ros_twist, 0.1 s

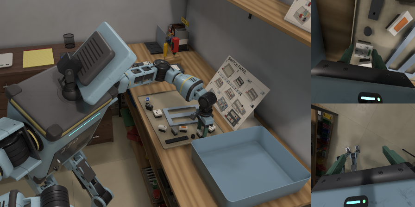R 401 -335 193, 0 0 -100, 0 -100 0, 110. L 462 540 38, 0 0 -100, -78 62 0, 54. Base. Camera 818 -556 1027, -42 69 -59, 84 54 4

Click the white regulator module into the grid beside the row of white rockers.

right_twist: {linear: {x: 0.000, y: 0.000, z: 0.000}, angular: {x: 0.00, y: 0.00, z: 0.00}}
right_gripper: {position: 0.110}
left_twist: {linear: {x: 0.002, y: 0.004, z: -0.002}, angular: {x: 0.03, y: -0.02, z: 0.00}}
left_gripper: {position: 0.054}
cmd_vel: {linear: {x: 0.000, y: 0.000}, angular: {z: 0.00}}
